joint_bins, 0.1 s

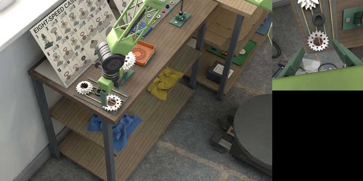R joints -9 52 96 -4 31 48, 911 129 64, 3 -3 -100, -59 -81 1, 90. Torso joints 661. Base. Camera 931 1212 1427, -7 -63 -78, -99 10 1

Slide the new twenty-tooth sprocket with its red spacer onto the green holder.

128 129 128 128 127 128 222 128 128 128 128
